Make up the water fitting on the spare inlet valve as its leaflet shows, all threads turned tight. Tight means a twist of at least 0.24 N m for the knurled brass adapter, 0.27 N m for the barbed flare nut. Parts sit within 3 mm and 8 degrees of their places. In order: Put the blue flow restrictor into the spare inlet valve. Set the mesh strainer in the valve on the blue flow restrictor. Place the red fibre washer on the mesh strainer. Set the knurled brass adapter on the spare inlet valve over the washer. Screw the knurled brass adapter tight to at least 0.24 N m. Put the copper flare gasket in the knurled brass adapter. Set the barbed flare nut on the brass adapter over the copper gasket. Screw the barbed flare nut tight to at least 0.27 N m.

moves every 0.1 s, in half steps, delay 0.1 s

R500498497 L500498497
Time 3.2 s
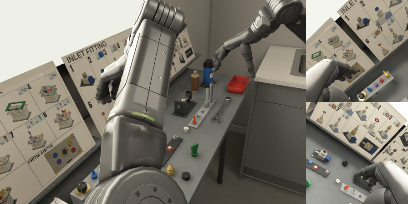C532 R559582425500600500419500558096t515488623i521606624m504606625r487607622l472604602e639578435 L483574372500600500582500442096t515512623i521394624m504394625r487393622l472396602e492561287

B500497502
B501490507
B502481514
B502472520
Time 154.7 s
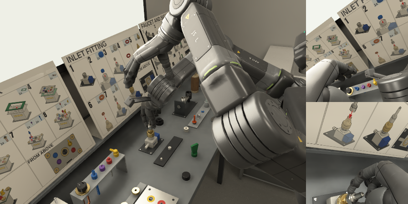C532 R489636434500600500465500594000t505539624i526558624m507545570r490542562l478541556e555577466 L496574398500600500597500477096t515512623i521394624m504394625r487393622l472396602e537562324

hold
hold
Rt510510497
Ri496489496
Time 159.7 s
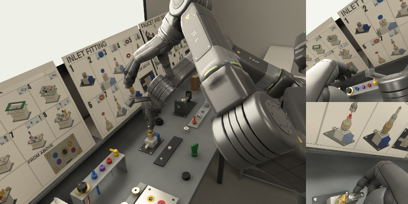C532 R490636434500600500465500594005t516534624i516563624m506545565r490541558l479541552e555577466 L496574398500600500597500477096t515512623i521394624m504394625r487393622l472396602e537562324

Rt497495500i502506500m500500503r500499503
Rt491498500i507503500m500500502r500499503l501499502
Rt487503500i511497500m500500502l501499502
Rt488507500i512494500m500500502r500500502
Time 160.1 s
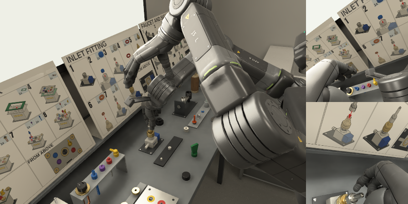C532 R489637435500600500465500594012t509529624i521568624m506545568r491540562l479540555e555577466 L495574398500600500597500477096t515512623i521394624m504394625r487393622l472396602e537562324

Rt494508500i506493500l500500501
Rt503510499i499490499m500500501l500500501
Rt510513498i494487497m500500501r500500501
Rt511513498i493487496l500500501
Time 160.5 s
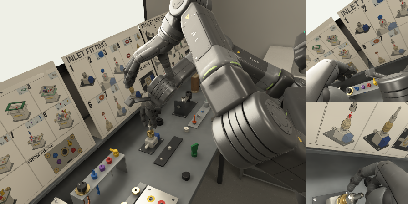C532 R490637435500600500465500594000t503539624i528558624m506545570r491540563l479540557e555577466 L496574398500600500597500477096t515512623i521394624m504394625r487393622l472396602e537562324

Rt512508499i495492497m500500501
Rr500500501
Rt513508497i496492496
Ri495492496
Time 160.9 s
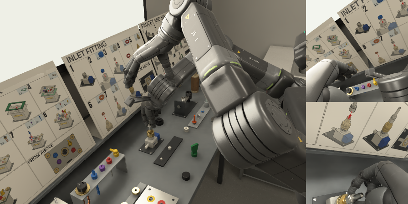C532 R490636435500600500465500594000t506538624i525558624m506545571r491540564l479540557e555577466 L496574398500600500597500477096t515512623i521394624m504394625r487393622l472396602e537562324

Rt512511496i494491496
Rt512512495
Ri496489496
Rt510515494m500500501
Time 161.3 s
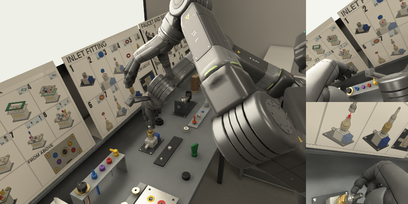C532 R490636435500600500465500594003t511535624i519561624m506545571r491540564l479540557e555577466 L496574398500600500597500477096t515512623i521394624m504394625r487393622l472396602e537562324

hold
Rt503497500i498504500
Rt502494500i498507500
Rt500495500i500506500l500500501
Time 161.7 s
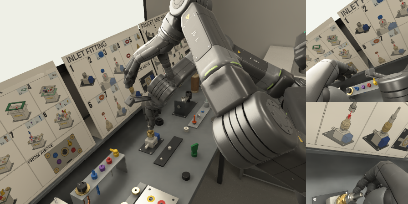C532 R490636435500600500465500594006t516533624i515564624m506545572r491540564l479540557e555577466 L496574398500600500597500477096t515512623i521394624m504394625r487393622l472396602e537562324

Rt494497500i505504500
Rt488502500i511499500
Rt486506500i513495500
Rt491508500i510493500
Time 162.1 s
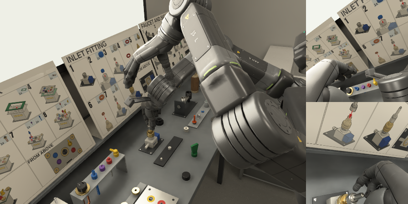C532 R489637435500600500465500594011t507530624i524567624m506545572r491540565l479540558e555577466 L496574398500600500597500477096t515512623i521394624m504394625r487393622l472396602e537562324

Rt499509499i502491499
Rt507512498i495488497
Rt511514498i493486496
Rt512508499i495491497
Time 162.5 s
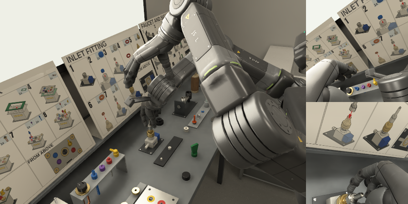C532 R490637435500600500465500594000t504540623i527557623m506545572r491540565l479540558e555577466 L496574398500600500597500477096t515512623i521394624m504394625r487393622l472396602e537562324

Ri496492497
Rt512508498i496493497
Rt512509497i495492496
Rt512511496i495491496
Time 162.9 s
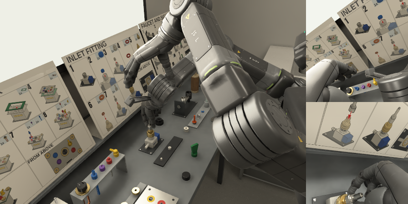C532 R490636435500600500465500594000t507538624i525558624m506545572r491540565l479540558e555577466 L496574398500600500597500477096t515512623i521394624m504394625r487393622l472396602e537562324

Rt512512495i495490495
Rt511513495i496489496
Rt511514495
Rt509515494i499488496
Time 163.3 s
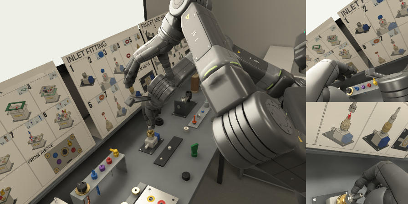C532 R490636435500600500465500594003t512534624i518561624m506545572r491540565l479540558e555577466 L496574398500600500597500477096t515512623i521394624m504394625r487393622l472396602e537562324

Rt504498500i498503500
Rt503495500i498506500
Rt502495500i499507500
Rt497497500i503505500
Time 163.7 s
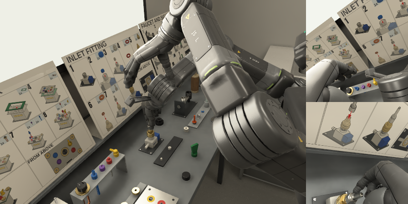C532 R490637435500600500465500594009t517531624i515566624m506545572r491540565l479540558e555578466 L495574398500600500597500477096t515512623i521394624m504394625r487393622l472396602e537562324

R503498500t490500500i509500500
Rt486504500i513496500
Rt487507500i512493500
Rt495508500i505492500
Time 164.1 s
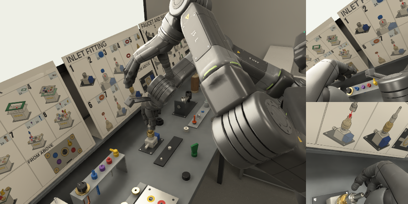C532 R490637435500600500465500594009t505531624i527566624m506545572r491540565l479540558e555577466 L496574398500600500597500477096t515512623i521394624m504394625r487393622l472396602e537562324

Rt504511499i497489498
Rt511514498i493486496
Rt513509499i494490497
hold
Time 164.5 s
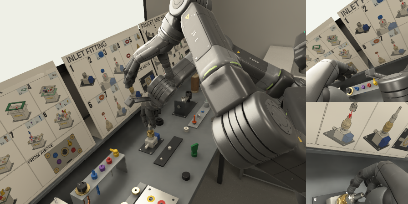C532 R489637435500600500465500594000t504540624i527556624m506545572r491540565l479540558e555577466 L496574398500600500597500477096t515512623i521394624m504394625r487393622l472396602e537562324

Rt511508498i495492497
Rt511509497i495491496
Rt512511495i495491495
Ri495490495
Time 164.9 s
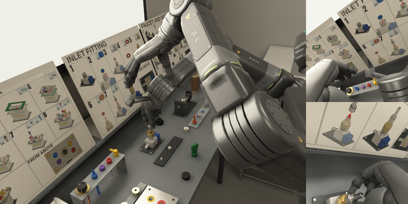C532 R489636435500600500465500594000t507536625i524559624m506545572r491540565l479540558e555577466 L496574398500600500597500477096t515512623i521394624m504394625r487393622l472396602e537562324

Rt512513494
Rt511514495i496489496
hold
Rt504499500i497503500
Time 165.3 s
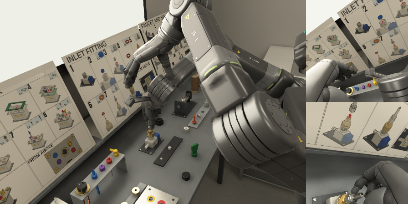C532 R490636435500600500465500594004t514534624i517561624m506545572r491540565l479540558e555577466 L496574398500600500597500477096t515512623i521394624m504394625r487393622l472396602e537562324

Rt502497500i499505500
Rt501495500i499507500
Rt499496500i501505500
Rt492498500i506502500
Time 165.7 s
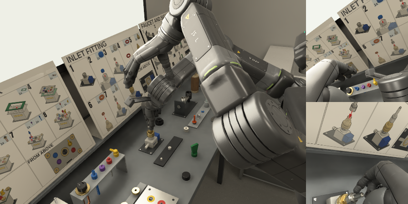C532 R489637435500600500465500594011t517530624i515567624m506545572r491540565l479540558e555578466 L495574398500600500597500477096t515512623i521394624m504394625r487393622l472396602e537562324

Rt487503500i511497500
Rt486507500i513494500
Rt491508500i508493500
Rt501510499i501491499
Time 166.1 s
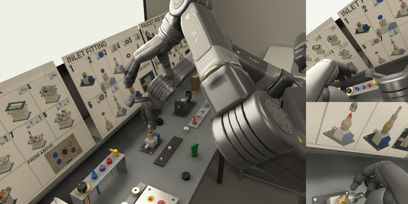C532 R490637435500600500465500594006t502533625i529564624m506545572r491540565l479540558e555577466 L496574398500600500597500477096t515512623i521394624m504394625r487393622l472396602e537562324

Rt509513498i494487497
Rt512514497i493486495
Rt512508499i495492497
hold
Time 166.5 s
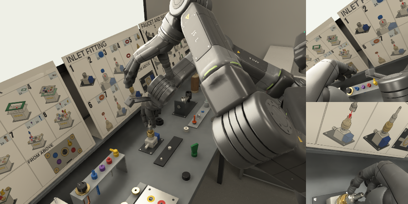C532 R489637435500600500465500594000t504540624i526557624m506545572r491540565l479540558e555577466 L496574398500600500597500477096t515512623i521394624m504394625r487393622l472396602e537562324

Rt512508498i495492497
Rt512509496i495492496
Rt513510495i495491495
Rt513512495i496490495
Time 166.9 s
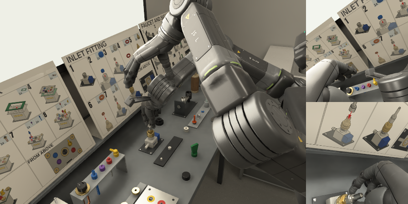C532 R490636435500600501465499594000t507537624i522559624m506545572r491540565l479540558e555577466 L496574398500600500597500477096t515512623i521394624m504394625r487393622l472396602e537562324

Ri496489496
Rt511514495
hold
Rt504497500i498504501
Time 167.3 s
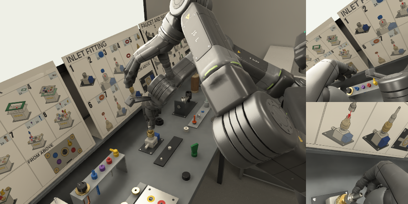C532 R490636435500600500465500594003t513535624i516561624m506545572r491540565l479540558e555577466 L496574398500600500597500477096t515512623i521394624m504394625r487393622l472396602e537562324

Rt504494500i499507500
Rt502494500i499507500
Rt496497500i504504500
Rt489501500i510500500
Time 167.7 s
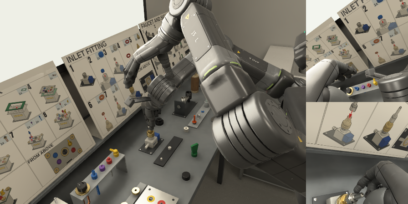C532 R489637435500600500465500594012t516529624i515568624m506545572r491540565l479540558e555578466 L495574398500600500597500477096t515512623i521394624m504394625r487393622l472396602e537562324

Rt486505500i513495500
Rt488507500i511493500
Rt497509500i504492500
Rt506512499i496489498
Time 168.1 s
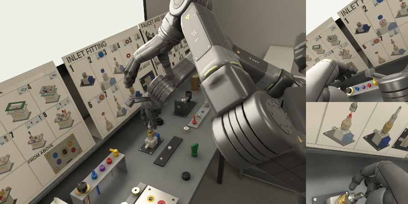C532 R490637435500600500465500594005t500534624i530563624m506545572r491540565l479540558e555577466 L496574398500600500597500477096t515512623i521394624m504394625r487393622l472396602e537562324

Rt512515498i493486496
Rt513508499i495491497
Rt512508498i496492497
Ri495492496
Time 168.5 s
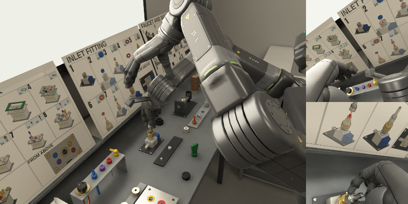C532 R490636435500600500465500594000t505539625i526557624m506545572r491540565l479540558e555577466 L496574398500600500597500477096t515512623i521394624m504394625r487393622l472396602e537562324

Rt512509497
Rt512510496i495491496
R503500500t512512495i495490495
Rt512513495
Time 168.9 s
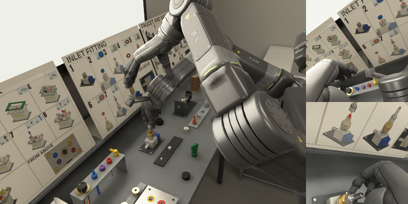C532 R490636435500600500465500594001t508536624i522560624m506545572r491540565l479540558e555577466 L496574398500600500597500477096t515512623i521394624m504394625r487393622l472396602e537562324

Ri496489496
Rt509515495i498488496
Rt504499500i497503501
Rt502496499i498505500
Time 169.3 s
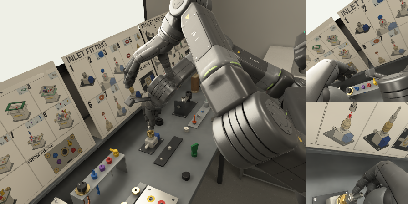C532 R490636435500600500465500594004t515534624i516562624m506545572r491540565l479540558e555577466 L496574398500600500597500477096t515512623i521394624m504394625r487393622l472396602e537562324

Rt501494500i499506500
Rt498496500i502505500
Rt492499500i508502500
Rt487504500i513497500
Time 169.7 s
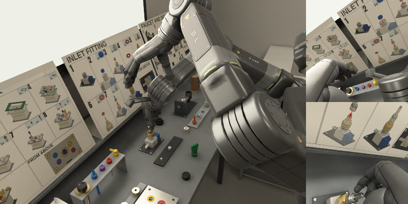C532 R489637435500600500465500594013t515529624i517568624m506545572r491540565l479540558e555578466 L495574398500600500597500477096t515512623i521394624m504394625r487393622l472396602e537562324

Rt486507500i512493500
Rt493508500i506492500
Rt503511499i499490498
Rt510514498i494487496
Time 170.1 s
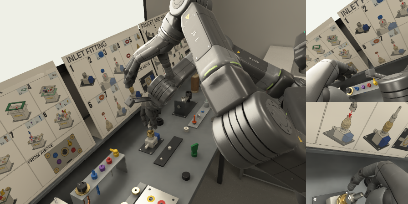C532 R490637435500600500465500594002t501536624i530561625m506545572r491540565l479540558e555578466 L496574398500600500597500477096t515512623i521394624m504394625r487393622l472396602e537562324

Rt511513497i493487495
Rt512507498i495492497
Rt512507498
Ri496492497
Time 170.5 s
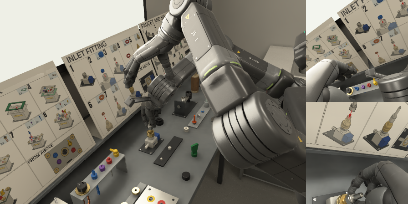C532 R490637435500600500465500594000t505539624i525558624m506545572r491540565l479540558e555577466 L496574398500600500597500477096t515512623i521394624m504394625r487393622l472396602e537562324

Rt512510497i495491496
Rt512511496i495491496
Rt512512495i495490495
Rt511513494
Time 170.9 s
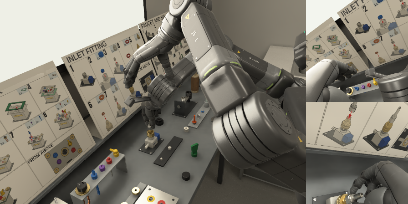C532 R490636435500600500465500594002t510536624i521560624m506545572r491540565l479540558e555577466 L496574398500600500597500477096t515512623i521394624m504394625r487393622l472396602e537562324

Rt510515494i498488495
Ri499488496
Rt502497500i498504501
Rt500494500i498507501
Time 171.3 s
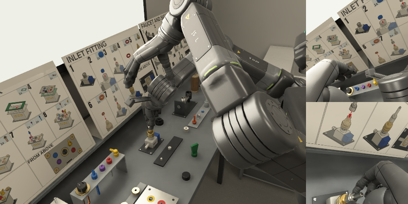C532 R490637435500600500465500594004t517534624i516562624m506545572r491540565l479540558e555577466 L496574398500600500597500477096t515512623i521394624m504394625r487393622l472396602e537562324

R501500501t498494500i500507500
Rt493497500i505504500
Rt488502500i511499500
Rt486506500i513494500
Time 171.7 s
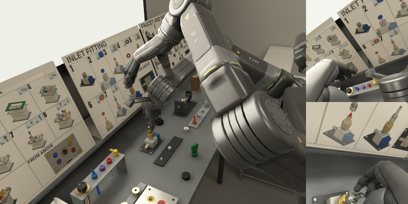C532 R489637435500600500465500594013t512529624i519569624m506545572r491540565l479540558e555578466 L495574398500600500597500477096t515512623i521394624m504394625r487393622l472396602e537562324

Rt490508500i509492500
Rt499509500i502491499
Rt508513499i496488497
Rt512514497i493486495
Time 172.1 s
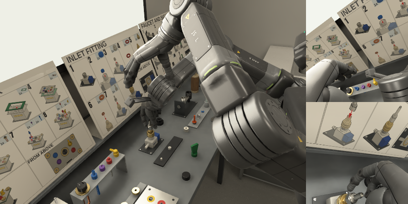C532 R490637435500600500465500594000t502538624i529559624m506545572r491540565l479540558e555578466 L496574398500600500597500477096t515512623i521394624m504394625r487393622l472396602e537562324

Rt512508499i495491497
Ri495492497
Rt511508498
Rt512509497i495491496
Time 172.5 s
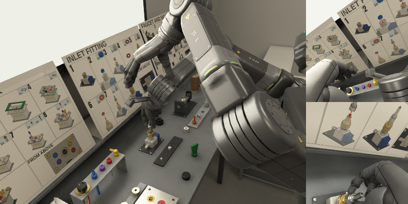C532 R490637435500600500465500594000t506538625i525558624m506545572r491540565l479540558e555577466 L496574398500600500597500477096t515512623i521394624m504394625r487393622l472396602e537562324

Rt512511495i495491495
Rt512512495i495490495
Rt512513494i496489495
Ri497488496
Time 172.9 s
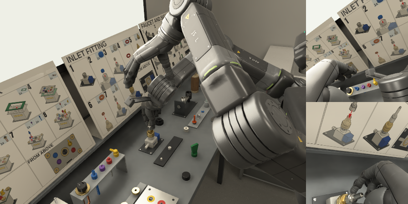C532 R490637435500600500465500594003t511535624i520561624m506545572r491540565l479540558e555578466 L496574398500600500597500477096t515512623i521394624m504394625r487393622l472396602e537562324

Rt508515495
Rt502499500i497503500
Rt501496500i498506500
Rt500495500i498507500
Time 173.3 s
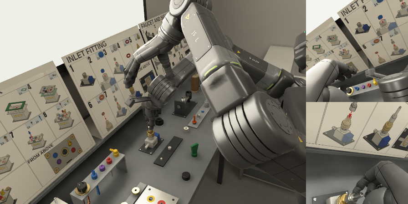C532 R490637435500600500465500594006t516533624i516563624m506545572r491540565l479540558e555578466 L496574398500600500597500477096t515512623i521394624m504394625r487393622l472396602e537562324

Rt497497500i503505500
R503498500t490500500i509500500
Rt486504500i513496500
Rt487507500i512493500
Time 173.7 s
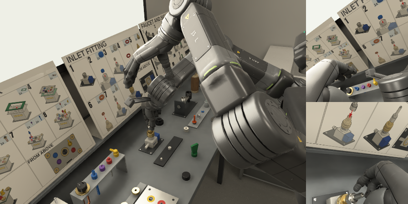C532 R490637435500600500465500594012t510530624i522568624m506545572r491540565l479540558e555578466 L496574398500600500597500477096t515512623i521394624m504394625r487393622l472396602e537562324

Rt495508500i505492500
Rt504511499i498489498
Rt511514498i493486496
Rt513509499i494490497
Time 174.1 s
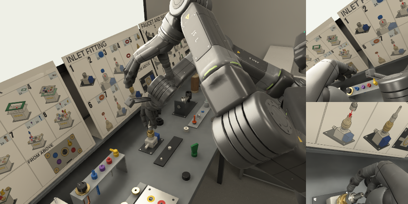C532 R490637435500600500465500594000t503539624i528557624m506545572r491540565l479540558e555578466 L496574398500600500597500477096t515512623i521394624m504394625r487393622l472396602e537562324

hold
Rt512508498i496492497
Rt511509497i495491496
Rt511510496
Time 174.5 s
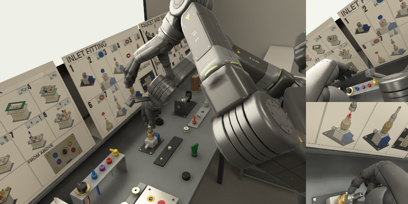C532 R490637435500600500465500594000t507538625i525558624m506545572r491540565l479540558e555577466 L496574398500600500597500477096t515512623i521394624m504394625r487393622l472396602e537562324

Rt512512495i495490495
Ri495490495
Rt511514494
Ri498488495
